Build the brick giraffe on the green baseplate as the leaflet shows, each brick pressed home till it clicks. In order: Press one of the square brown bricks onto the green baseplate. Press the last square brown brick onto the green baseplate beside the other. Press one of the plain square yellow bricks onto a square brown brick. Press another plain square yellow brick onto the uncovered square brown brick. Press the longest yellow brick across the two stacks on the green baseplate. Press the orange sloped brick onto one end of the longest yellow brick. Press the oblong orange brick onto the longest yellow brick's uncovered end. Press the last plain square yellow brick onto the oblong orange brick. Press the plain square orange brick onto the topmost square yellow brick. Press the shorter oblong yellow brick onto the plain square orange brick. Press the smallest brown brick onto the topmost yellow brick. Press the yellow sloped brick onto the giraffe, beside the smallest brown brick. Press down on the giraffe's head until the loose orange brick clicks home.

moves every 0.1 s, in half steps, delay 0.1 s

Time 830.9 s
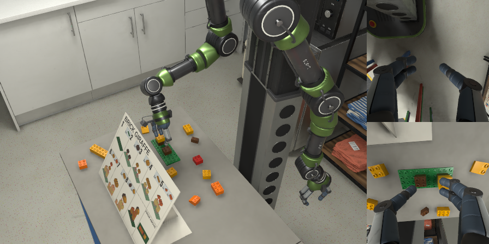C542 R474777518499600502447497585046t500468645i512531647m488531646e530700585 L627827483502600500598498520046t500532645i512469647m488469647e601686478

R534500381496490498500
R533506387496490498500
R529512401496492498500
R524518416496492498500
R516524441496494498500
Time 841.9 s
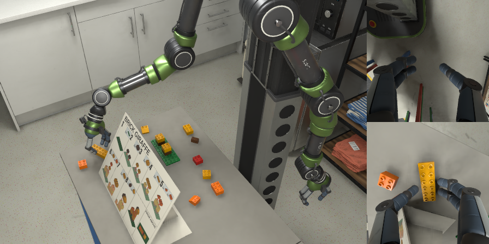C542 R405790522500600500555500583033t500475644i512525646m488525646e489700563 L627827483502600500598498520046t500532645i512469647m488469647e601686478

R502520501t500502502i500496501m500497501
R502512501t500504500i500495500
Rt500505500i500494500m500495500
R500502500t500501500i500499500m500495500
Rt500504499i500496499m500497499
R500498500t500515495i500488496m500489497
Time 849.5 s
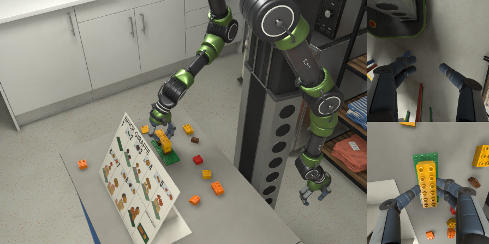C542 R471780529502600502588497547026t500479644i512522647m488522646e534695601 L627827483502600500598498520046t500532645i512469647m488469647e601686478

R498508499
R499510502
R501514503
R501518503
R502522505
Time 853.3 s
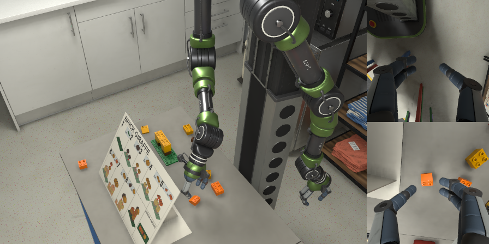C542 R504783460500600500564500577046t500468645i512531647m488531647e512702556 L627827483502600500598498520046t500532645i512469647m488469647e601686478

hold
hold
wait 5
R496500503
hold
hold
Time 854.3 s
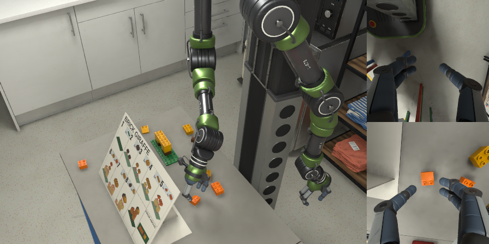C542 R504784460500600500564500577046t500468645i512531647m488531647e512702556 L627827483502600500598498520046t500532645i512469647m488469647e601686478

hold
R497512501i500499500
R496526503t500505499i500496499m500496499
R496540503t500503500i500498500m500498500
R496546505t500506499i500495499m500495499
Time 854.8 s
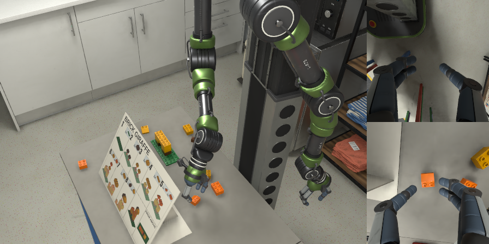C542 R504787460500600500564500577041t500471645i512529646m488529646e512702554 L627827483502600500598498520046t500532645i512469647m488469647e601686478

R496542503t500499500i500500501m500501500
R497534501t500503500i500496500m500497500
R497522501t500504501i500496501m500491501
R499512502t500509501i500495500
R499506502t500504500i500495500m500495500
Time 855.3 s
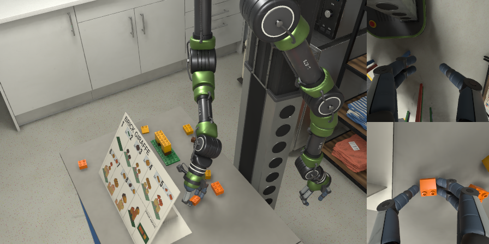C542 R504794460500600500564500577030t500476646i512524647m488522647e512701552 L627827483502600500598498520046t500532645i512469647m488469647e601686478

Rt500500499i500494500m500499500
Rt500506498i500495499m500494498
R499498502t500516494i500489496m500487495
R499490502t500526489i500483493m500480492
R497478505500502500500t500527488i500481492m500479492
R489468522500506500500m500479492
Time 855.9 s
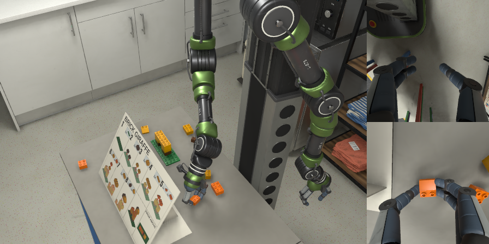C542 R504793460500600500564500577026t500478644i512521646m488521646e512702552 L627827483502600500598498520046t500532645i512469647m488469647e601686478

R479460543500512500500i500480493m500478492
R466456570500514500500
R455454592500516500500
R448454610500516500500
R444454619500516500500
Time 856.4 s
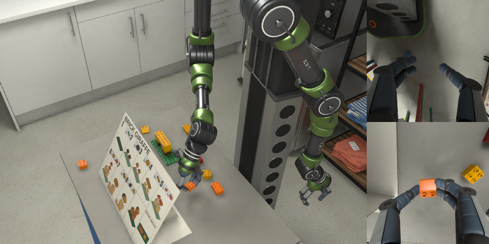C542 R497783474500600500572500570026t500479644i512521646m488521646e511703570 L627827483502600500598498520046t500532645i512469647m488469647e601686478

R442456623502514501500
R442458623502514501500
R440462622502514501500
R439464624499514502500
R439466624499514502500
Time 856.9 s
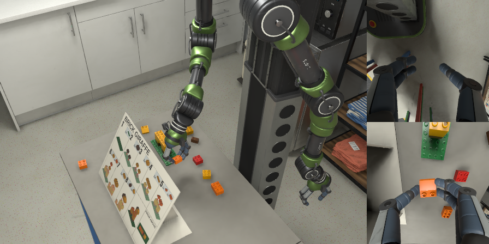C542 R483774503500600500579500561026t500479644i512521646m488521646e517700593 L627827483502600500598498520046t500532645i512469647m488469647e601686478

R441466625500514500500
R441470625502514501500
R443474621502514501500
R447482608501516503500
R456490590501516503500
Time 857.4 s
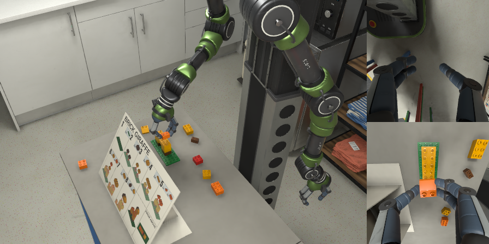C542 R472768527500600500585500553026t500479644i512521646m488521646e536694604 L627827483502600500598498520046t500532645i512469647m488469647e601686478

R467504562502514501500
R478518540502510501500i500479492m500477491
R489518519
hold
hold
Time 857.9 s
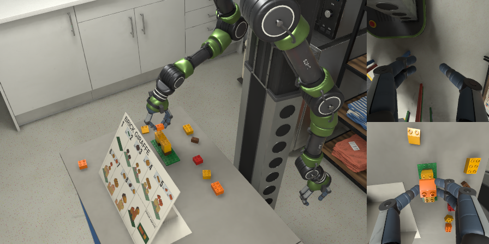C542 R468770535500600500588500547026t500479644i512521646m488521646e544692601 L627827483502600500598498520046t500532645i512469647m488469647e601686478

hold
hold
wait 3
R497502496
hold
R498500499
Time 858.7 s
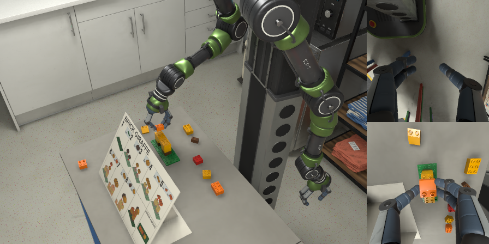C542 R468771535500600500588500547026t500479644i512521646m488521646e543692601 L627827483502600500598498520046t500532645i512469647m488469647e601686478

hold
hold
R498500499
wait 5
R498508499500498496500
R496514500501496494500
R496522500501496494500
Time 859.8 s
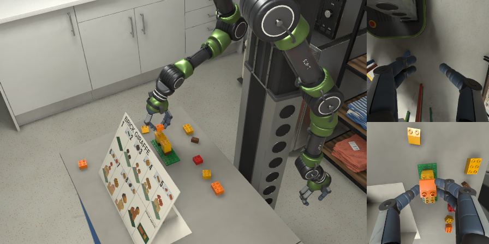C542 R468772535502600500587498548026t500479644i512521646m488521646e543693600 L627827483502600500598498520046t500532645i512469647m488469647e601686478

R496524498
R498524499
R500522500
R500516500
R500512500
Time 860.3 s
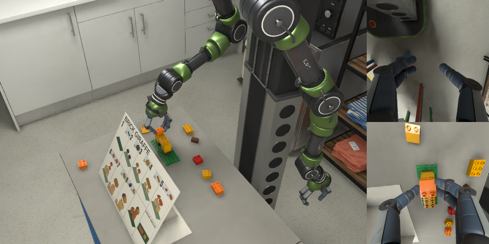C542 R467776535503600501587497549026t500479644i512521646m488521646e542694598 L627827483502600500598498520046t500532645i512469647m488469647e601686478

R498510499
R497508501t500525490i500479491
R499510502
R501512503
R501516503
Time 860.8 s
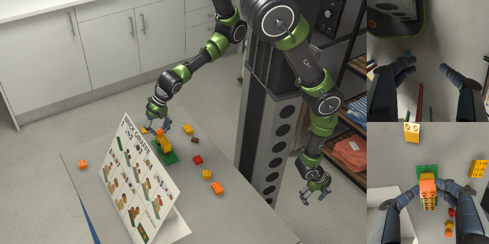C542 R467778535502600500587498549025t500478644i512521646m488520646e542694598 L627827483502600500598498520046t500532645i512469647m488469647e601686478

R503520504
R503522504
R504522506
Rt500526488i500480493m500478492
hold
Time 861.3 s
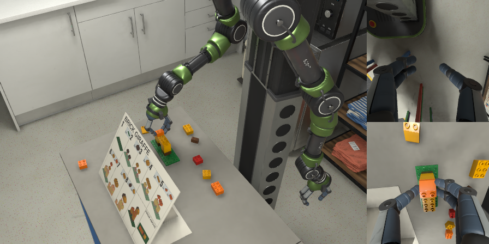C542 R467779535502600500587499549025t500478644i512521645m488520646e542694597 L627827483502600500598498520046t500532645i512469647m488469647e601686478

hold
R503514504t500514496i500490497m500489497
R501508503t500500501i500499500m500499500
R500504500t500498500i500501500m500501500
R498500499t500497500i500502500m500502500
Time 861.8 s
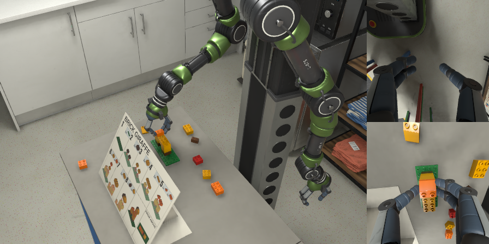C542 R468779535503600500587498549029t500476644i512522646m488522646e542694597 L627827483502600500598498520046t500532645i512469647m488469647e601686478

R496496498t500497500i500504500m500504500
R496492498t500494500i500507500m500509500
R498478499t500494501i500507501
R502464496
R512460484500502500500t500497501
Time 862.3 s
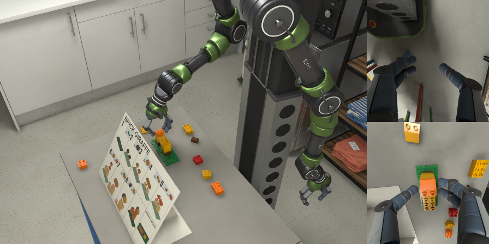C542 R467776535503600501587497549043t500469645i512529646m488530646e543694598 L627827483502600500598498520046t500532645i512469647m488469647e601686478

R526466470
R543478454500504500500i500501500
R555488442
R564496429
R569500423500502500500
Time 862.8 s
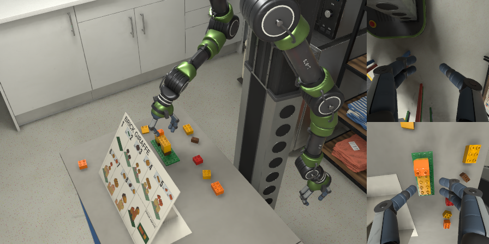C542 R476771526502600501588498547046t500468645i512531647m488531646e532694606 L627827483502600500598498520046t500532645i512469647m488469647e601686478

R575504414499504502500
R583506409
R587508405498504499500
R588510403
R589512405500504500500
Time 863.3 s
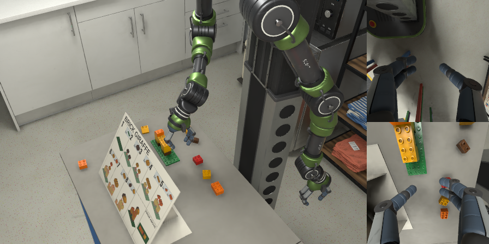C542 R495772505501600500589499545046t500468645i512531647m488531646e513699599 L627827483502600500598498520046t500532645i512469647m488469647e601686478

R589514405
R589514405500504500500
R587516405
R585518408
R583520412500504500500
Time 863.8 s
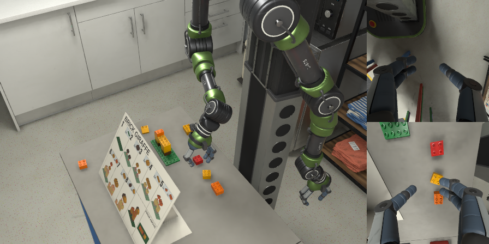C542 R512776486500600500590500543046t500468645i512531647m488531646e510703577 L627827483502600500598498520046t500532645i512469647m488469647e601686478

R575522421
R562524432500504500500
R543526454
R525528472
R511520487498502499500
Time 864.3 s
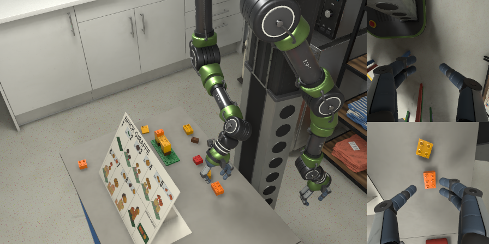C542 R525781473500600500591500541046t500468645i512531647m488531646e515703559 L627827483502600500598498520046t500532645i512469647m488469647e601686478

hold
R499504502
hold
hold
hold
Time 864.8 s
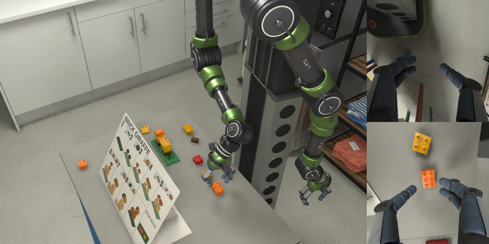C542 R525783473500600500591500541046t500468645i512531647m488531646e515703558 L627827483502600500598498520046t500532645i512469647m488469647e601686478

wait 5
R498512504t500502500i500499500m500499500
R498526504t500507498i500494499m500495499
R500540504t500503500i500498500m500499500
R500546504500498500500t500508498i500493499m500494499
R500542504t500498501i500501501m500500501
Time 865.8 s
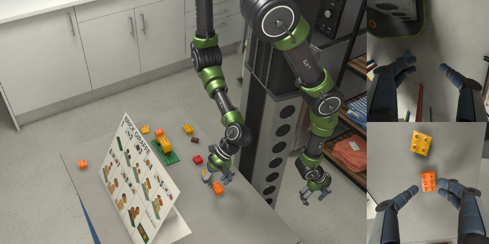C542 R526789473500600500591500541035t500474644i512526646m488527646e516702557 L627827483502600500598498520046t500532645i512469647m488469647e601686478

R499534502t500502501i500497501m500498501
R499520502t500502501i500496500m500491501
R499512502m500495500
Rt500505500i500494500m500495500
Rt500500501i500495500m500499500
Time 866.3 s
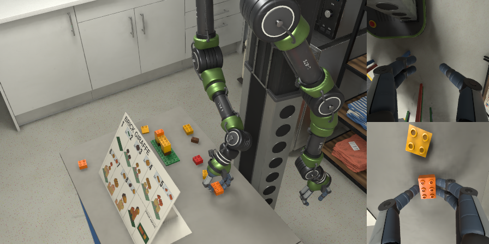C542 R526793473500600500591500541029t500476646i512522647m488522647e517702555 L627827483502600500598498520046t500532645i512469647m488469647e601686478

Rt500501500i500499500
R497498501t500511496i500493497m500491497
R497492501t500521491i500486494m500484494
R496482503t500526489i500481493m500480493
R488470512t500525489i500481493m500480492
R474462525i500480493m500479492
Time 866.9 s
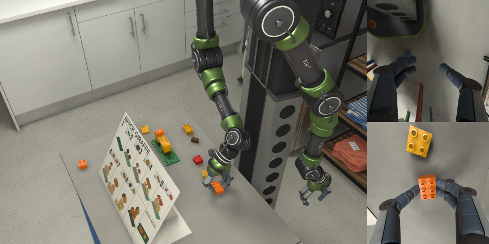C542 R525790474500600500591500541026t500479644i512521646m488521646e516702557 L627827483502600500598498520046t500532645i512469647m488469647e601686478

R456456543500498500500
R440454558
R427454571500496500500
R416454579
R412454584
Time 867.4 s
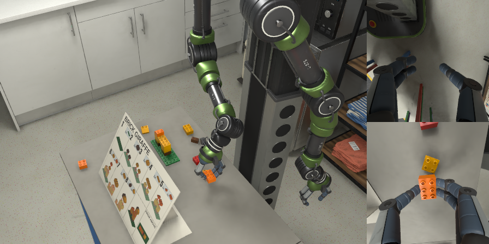C542 R513781486500600500590500543026t500479644i512521646m488521646e510703575 L627827483502600500598498520046t500532645i512469647m488469647e601686478

R411456586500498500500
R411460586
R411462586500496500500
R410464587
R410466587
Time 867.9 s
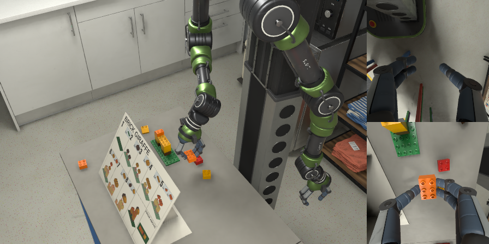C542 R496773502501600500590499545026t500479644i512521646m488521646e512700596 L627827483502600500598498520046t500532645i512469647m488469647e601686478

R411470586501498503500
R416474581501498503500
R427482571
R438490559499498502500
R457506541
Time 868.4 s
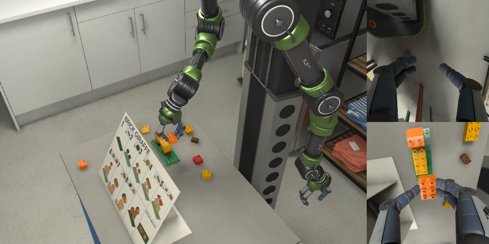C542 R479767519500600500589500546026t500479644i512521646m488521646e527695606 L627827483502600500598498520046t500532645i512469647m488469647e601686478

R472516524500498500500
R488518512502498501500
hold
hold
hold
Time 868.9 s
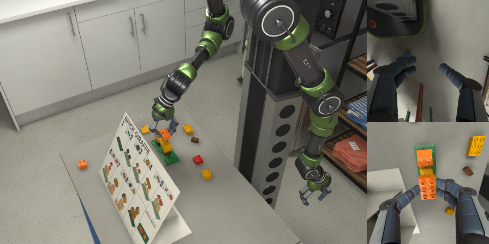C542 R474769524500600500588500547026t500479644i512521646m488521646e531695605 L627827483502600500598498520046t500532645i512469647m488469647e601686478

hold
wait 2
R499502497
hold
hold
Ri500479492m500478492
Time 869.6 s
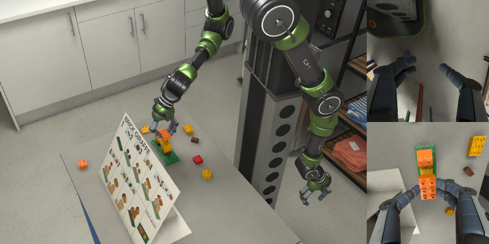C542 R474770523500600500588500547026t500479644i512521646m488521646e531695605 L627827483502600500598498520046t500532645i512469647m488469647e601686478

hold
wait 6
R496506498502498496500
R495514497502498492500
R495520497
R496524498
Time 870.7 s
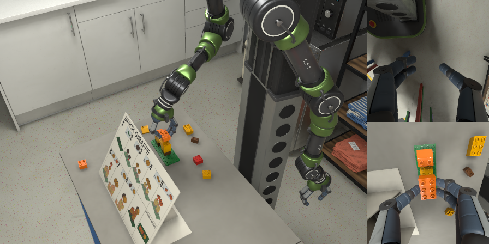C542 R474771523503600501588497548026t500479644i512521646m488521646e531696602 L627827483502600500598498520046t500532645i512469647m488469647e601686478

R498524499
R500522500
R500516500
R500512500
R498510499
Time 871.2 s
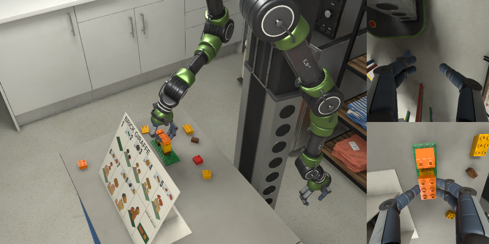C542 R474775523503600501588497548026t500479644i512521646m488521646e530696601 L627827483502600500598498520046t500532645i512469647m488469647e601686478

R498510499
R499510502
R499512502
R501518503
R500522504
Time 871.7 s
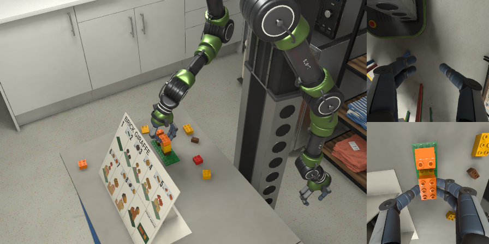C542 R474777523503600501588497548025t500479644i512521646m488521646e530696601 L627827483502600500598498520046t500532645i512469647m488469647e601686478

R502526505
R501526507
Rt500524489i500480493m500479492
hold
R501524507503500499500
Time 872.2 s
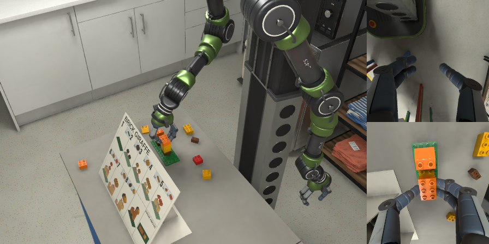C542 R474778523503600500588497548025t500479643i512521645m488521645e530696601 L627828483502600500598498520046t500532645i512469647m488469647e601686478

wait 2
R500516504t500519493i500485495m500484495
R501510503t500506498i500495499m500494499
R500506500t500499500i500501500m500501500
R498502499t500498500i500502500m500502500
R498498499t500497500i500503500m500503500
